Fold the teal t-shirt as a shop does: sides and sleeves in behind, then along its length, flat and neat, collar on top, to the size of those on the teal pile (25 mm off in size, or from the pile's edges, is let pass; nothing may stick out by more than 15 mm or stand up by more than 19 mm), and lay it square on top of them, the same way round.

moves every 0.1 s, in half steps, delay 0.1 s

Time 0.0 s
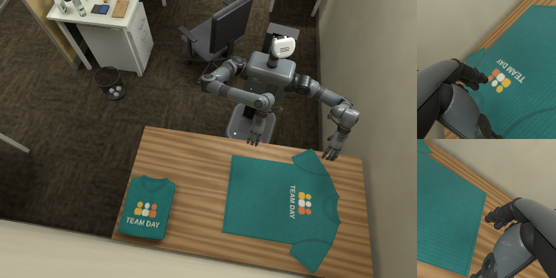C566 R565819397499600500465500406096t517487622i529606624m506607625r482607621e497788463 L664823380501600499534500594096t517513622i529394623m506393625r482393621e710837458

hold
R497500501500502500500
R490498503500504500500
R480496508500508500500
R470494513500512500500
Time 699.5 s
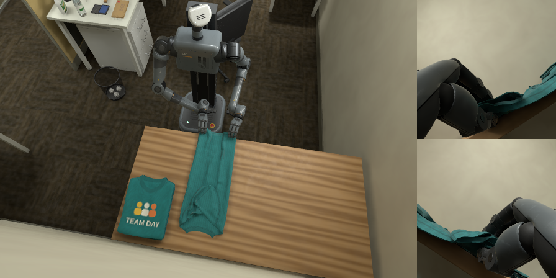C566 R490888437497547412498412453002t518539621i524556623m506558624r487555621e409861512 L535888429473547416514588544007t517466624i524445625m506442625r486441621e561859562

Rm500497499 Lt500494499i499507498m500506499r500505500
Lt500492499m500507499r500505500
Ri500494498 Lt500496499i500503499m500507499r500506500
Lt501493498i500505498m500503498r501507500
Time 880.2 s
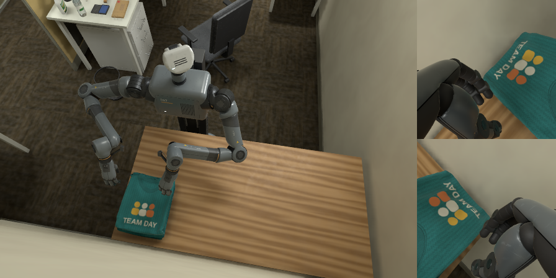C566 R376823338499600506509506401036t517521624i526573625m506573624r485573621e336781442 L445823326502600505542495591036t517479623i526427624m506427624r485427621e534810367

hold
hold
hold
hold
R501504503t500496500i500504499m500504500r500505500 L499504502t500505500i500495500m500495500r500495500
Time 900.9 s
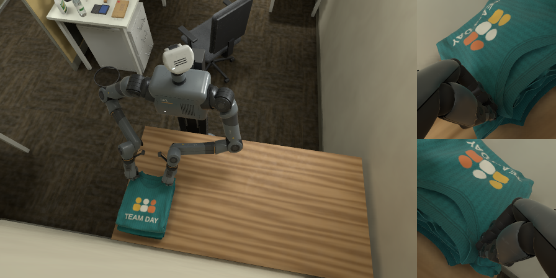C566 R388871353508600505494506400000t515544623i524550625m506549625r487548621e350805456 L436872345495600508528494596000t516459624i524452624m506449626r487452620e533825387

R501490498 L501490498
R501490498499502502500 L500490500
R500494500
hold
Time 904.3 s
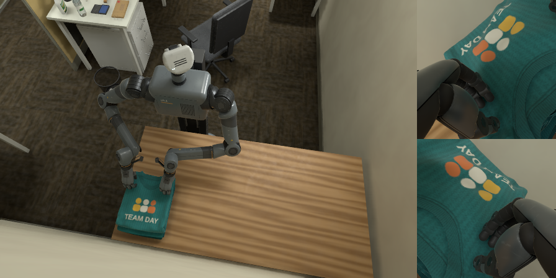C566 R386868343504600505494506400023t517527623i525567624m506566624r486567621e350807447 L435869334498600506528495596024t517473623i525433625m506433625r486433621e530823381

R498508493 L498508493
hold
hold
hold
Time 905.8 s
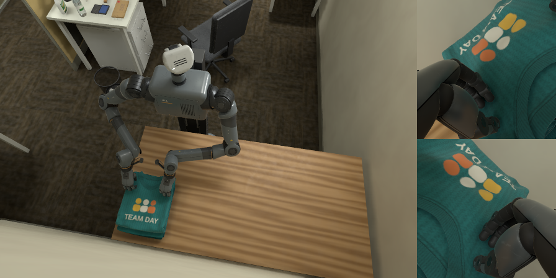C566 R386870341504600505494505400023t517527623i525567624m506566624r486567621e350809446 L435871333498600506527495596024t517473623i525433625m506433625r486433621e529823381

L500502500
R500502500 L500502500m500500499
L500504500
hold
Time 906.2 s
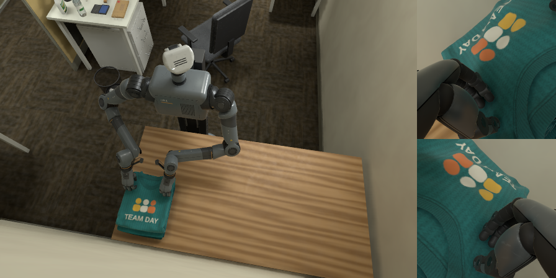C566 R386870341504600505494505400023t517527623i525567624m506566624r486567621e351809446 L435871333498600506527495596023t517473623i525434624m506433624r486433621e529823381

hold
L500502500r500501500
L500504500t500495499i500502499r500505500
R502502501 Lt501491498i500504499m500501500
R501502503 L501502504i500504499
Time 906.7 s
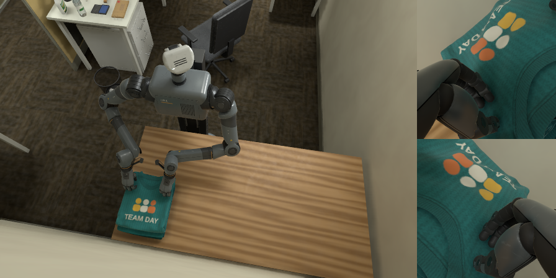C566 R386870341504600505494505400023t517527623i525567624m506566624r486567621e351809446 L435872332498600506527495596020t517471623i525435624m506434624r486436621e529823381

R501502504i500499500 L502500507m500501500
R501500504 L502502507
R502500507 L502502507t500501500r500501500
R502500507 Lt499503501i500499500
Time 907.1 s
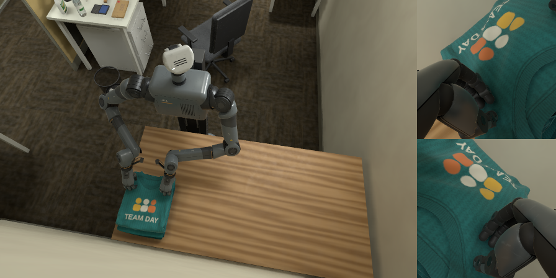C566 R386870342504600505494505400023t517527623i525566624m506566624r486567621e351809446 L435872334498600506527495596013t518465621i525437623m506434624r486438621e529823382

R500502506m500500501 L502502507t499504502i500499501
R500502506i500500501 L502502507t500504501i500498501
R502500507 L502500507t500503501
R502500507 L500502506r500501500
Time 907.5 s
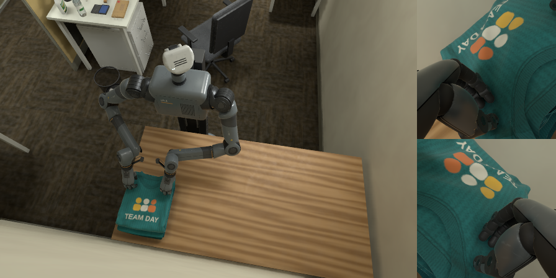C566 R386871343504600505494505400023t517527623i525567625m506567625r486567621e351809447 L435872335498600506527495596018t517469623i525435624m506434624r486439621e530824382

R502502507 L500502506
R502502505i500500499 L500502506
R502502505m500499499 L502502507m500500501
R501500504 Lt500501500
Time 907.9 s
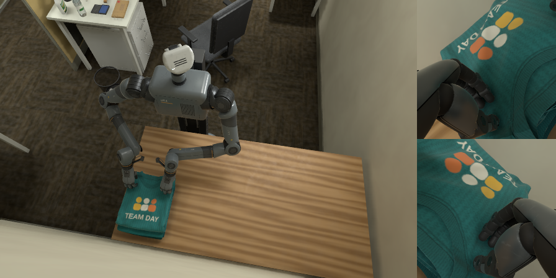C566 R386871344504600505494505400024t517527623i525567625m506567625r486567621e351808449 L435872336498600505527495596019t517470623i525435624m506434624r486440621e530824383

hold
hold
Ri500499500
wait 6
Rm500501500
hold
hold
Rm500500501
hold
hold
hold
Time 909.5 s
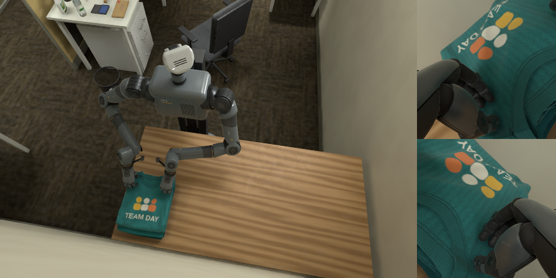C566 R386871345504600505494505400023t517527623i525566625m506567624r486567621e351808449 L435872336498600505528495596021t517471623i525435624m506433625r486440621e530824383

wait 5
Rm500500499
hold
hold
hold
R500498500 L499500502
R500496500 L499496502
R500492500m500500501 L500492500502500501500
R500490500 L500490500
hold
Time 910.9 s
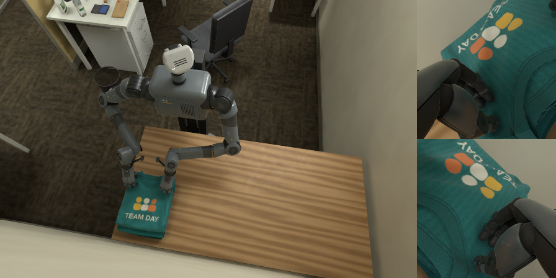C566 R386870345504600505494505400023t517527623i525566625m506567624r486567621e350808449 L435871336498600506528495596020t517471623i525435624m506433625r486440621e530824383

L500496500
Lt500502500i500499500r499494500
hold
hold
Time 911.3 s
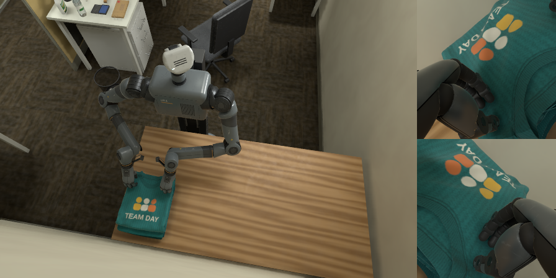C566 R386869345504600505494505400023t517527623i525566625m506567625r486567621e350808449 L435870336498600506528495596021t517471623i525435624m506434625r486438621e530824383

Li500499500
Rt500498500i500502500m500501499r500502500 Lt500502500i500498500m500498499r500497500
R498496499t500494500i501507500m500506499r499506500 L503498497t500506500i501493500m500493499r499493500
R495494496500502500500m500506500 L504494495m500494500
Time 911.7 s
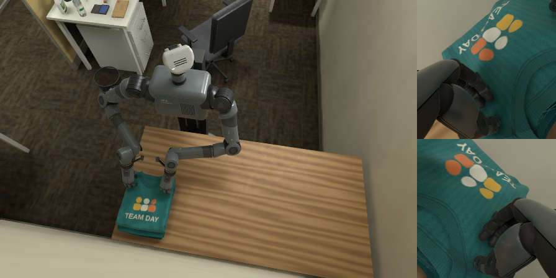C566 R386869345504600505494505400025t517526623i525567625m506567624r486568621e350808449 L435870336498600506528495596025t517474623i525433624m506433624r486432621e530824383

R497498497 L504496495
R498504499i500501500 L501502496i500499500
R500508500 L501506498
R500508500 L500506500
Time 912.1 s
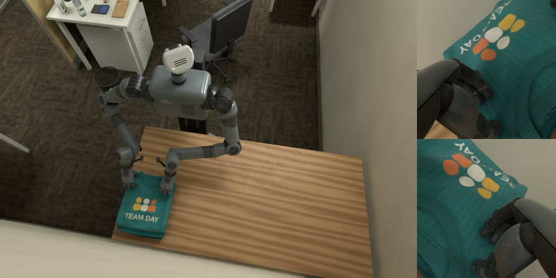C566 R386869344504600505493505400035t516521623i526573625m506573625r485573621e350808449 L436870335498600506528495596035t517478623i526427624m506428624r485427621e530824383

R500506500 L500506500
hold
hold
hold
R500500500502500501500 L500500500502500501500
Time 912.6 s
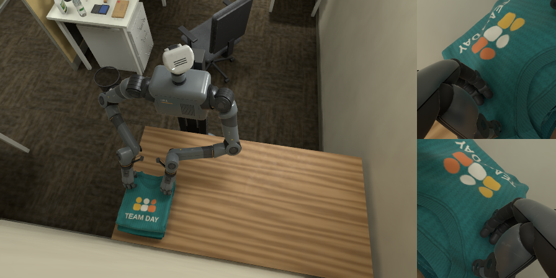C566 R386870344504600505493505400035t516521623i526573625m506573625r485573621e350808449 L436871335498600506528495596035t517479623i526427624m506428624r485427621e530824383

R500502500504500499500 L500502500504500499500
R501504498507500498500 L500504500507500498500
R501502498509500499500 L501506498510500497500
R500502500509500499500 L501506498509500499500
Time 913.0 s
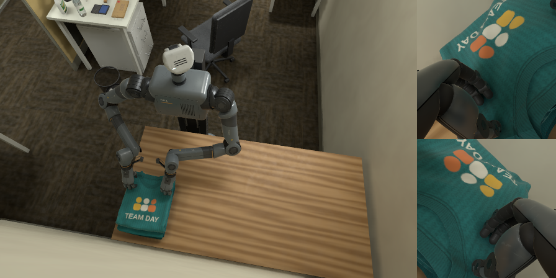C566 R386870344505600509493509401035t516521623i526573625m506573625r485573621e350808447 L436871335499599510527491596035t517479623i526427624m506428624r485427621e530824382

R500502500 L500506500
R500502500 Lm500499500
hold
R500504500
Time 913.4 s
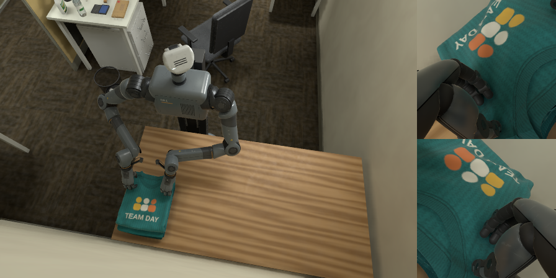C566 R386870344505599512493512401035t516521623i526573625m506573625r485573621e350808445 L436871335499599513527488595035t517479623i526427624m506428624r485427621e529823382

Li500500501
Lm500499501
R502504501
L499506502r500500499
hold
R499504502
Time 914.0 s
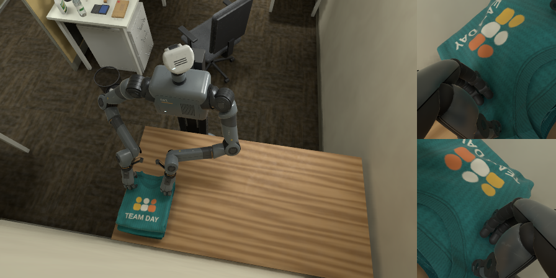C566 R386871344505599511493512401035t516521623i526573625m506573624r485573621e350808445 L436871335499599512527489596035t517479623i526428625m506428625r485427620e529823382

hold
Li500499499r500500501
R500504500
hold
Ri500499500r500501500
hold
R499504502498500499500 L499506502498502499500
R499504502491500501500 L501506503491502501500m500498501
R501504503484500503500 L501504504486500504500i500500501
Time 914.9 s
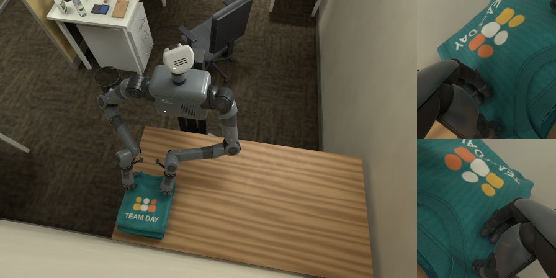C566 R386871344505599511493511401035t516521623i526572625m506573624r485573621e350808446 L436872335499599511528489595035t517479623i526427624m506428624r485427621e529824382

R501504504482500502500 L501504504484500503500r500499500
R501504503486500504500m500501500 L501506503486500504500
R500502500493500502500 L500506500491500501500
R500504500
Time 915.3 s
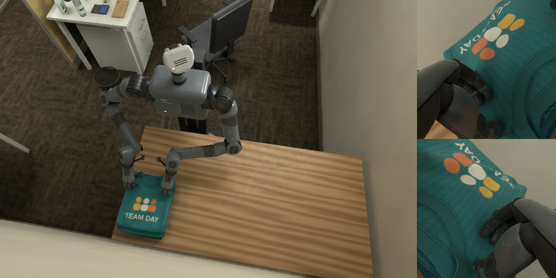C566 R386871345502600499493499400035t516521623i526572625m506572624r485573621e352810452 L436872336497600500528500596035t517479623i526427625m506427625r485427621e531824385

hold
Rt501499500i500500501 L500504500
Rm500501501 L500506500t500501501m500498500
R500504500
Ri500501500
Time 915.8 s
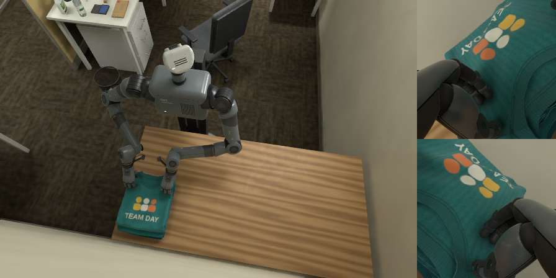C566 R386871345502600498493498400036t517521623i526572626m506573625r485573621e353810452 L436872336497600499528502596035t517479624i526428625m506427624r485427621e531825385

Ri500501499
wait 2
Rt500500501 Li500499499r500501500
Lt500501499
R501504498
Rt500499500 Li500499500
R500504500t500506500i500496500m500496500r500495500 Lt500496500i500502500m500503500r500505500
R499504502t500507499m500495500 L501506503i500503501m500504501
R501504504i500496500m500495500r500495500 L501506504m500504501r500505500
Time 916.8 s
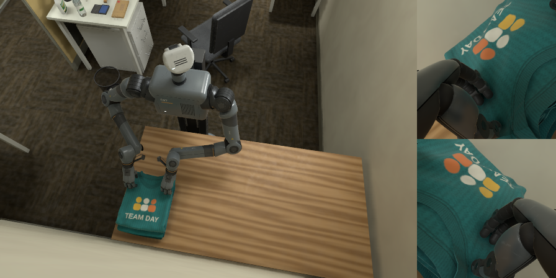C566 R386871345502600498493498400034t517522624i526572624m506572625r485572621e353810452 L436872336497600499528502596034t517479623i526428624m506428624r485429621e531825385

R502504507t500505500i500495500m500494500r500495500 L502506507t500496500i500504500m500505500r500505500
R501506509m500494500r500495500 L501506509t500496500i499506499m500506499r500505500
R501506509t500503500i500495500m500494500r500495500 L503506510t500496500m500506499r500505500
R501504509t500505500i500495500m500493499r500495500 L501506509t500496500i500504500m500506500r500506500
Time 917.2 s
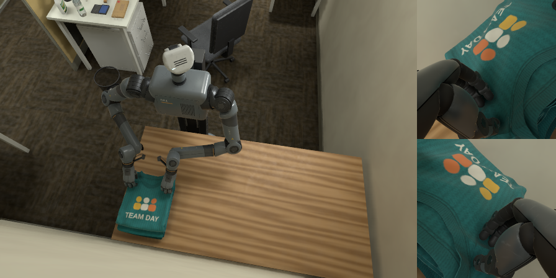C566 R386871345502600498493498400023t517528624i525567625m506567625r486566621e353810453 L436872336497600499528502596026t517474623i526431625m506432625r486435621e532825385

R501504509t500505500i499495500m500498499r500495500 L501506509t500496500i500503500m500505500r500506500
R501506509t500505500i499494500r500495500 L502506511t500496500i500504500m500506499r501506500
R499506508t500506500i499494500r500494500 L502508511t500496500i500504500m500501499r501506500
R499504508t500506500i499493500r501494500 L503506510t500496500i500504500r501506499
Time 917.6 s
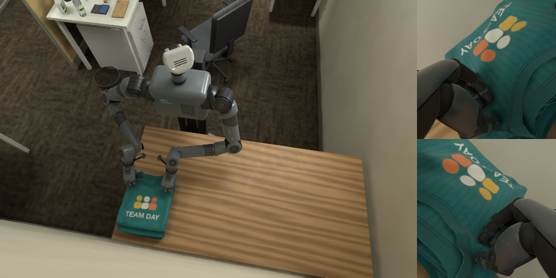C566 R386871347502600498493498400014t517533624i525562625m506565625r486560621e353809454 L436872337497600499528502596018t516470623i525435625m506436625r486442621e532825386

R501504509t500506500i499493500m500499500r501494500 L503506510t500496500i500505500r501507499
R499506508t500506499i499492499r501494499 Lt500496500i499506500r501506499
R500506506t500507500i499492499r501493499 Lt500496500i499506500r501506500
Rt500507499i499491498 L501508504t500495500i499508499
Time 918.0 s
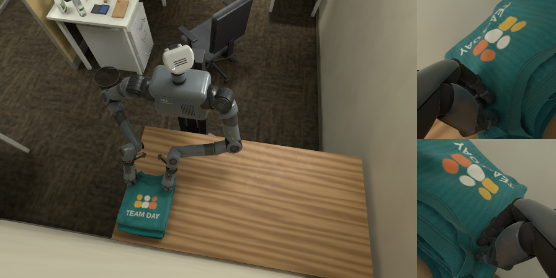C566 R386871348502600498493498400006t516539624i524556626m506566625r487553621e353809455 L436872339497600499528502596013t517466624i525438625m506435624r487448621e532825387

Rt501508498i499493498m500498499r500501500 Lt500495500i499509499
Rt503520492i499485495m500493498r500501500 Lt500494500i500504499
Rt505531485i498479491m500490496 L502506505t500493499
Rt506536481i498477489m500489496 Lt500493499
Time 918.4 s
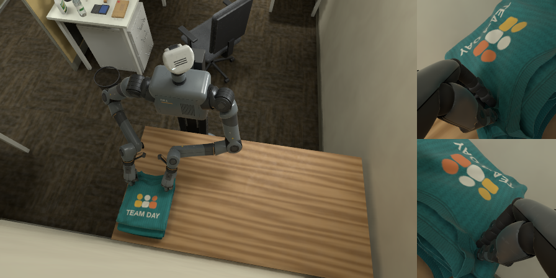C566 R387871348503600498493498400002t516541625i524553626m506564624r487550621e353809455 L436872339497600498528502596007t517462624i524442626m506435624r487451622e532825387

Lt500493499i500504499r500500499
R499504502500500500500t508531483m500494498 Lt501488496i499510497m500503499r500495499
L502508501t503476490i499518494m500507498r500496499
Lt505467482i498523490m500510496
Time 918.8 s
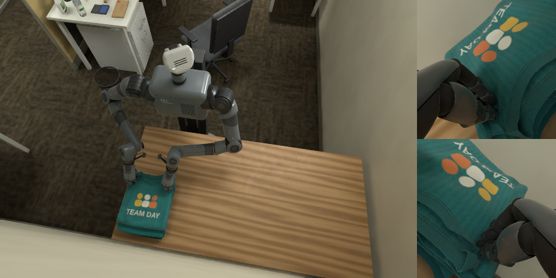C566 R387872348503600498493498400000t513546623i524552625m506560623r487550621e353809456 L436872339497600499528502596002t517457624i524442626m506435624r487449622e532825387

hold
Li498524490m500508497r500501500
Li498524489
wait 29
R498504499
hold
hold
hold
hold
hold
hold
hold
hold
hold
hold
hold
hold
hold
hold
hold
hold
hold
hold
hold
hold
hold
hold
hold
hold
hold
hold
hold
R499500502 L502502501
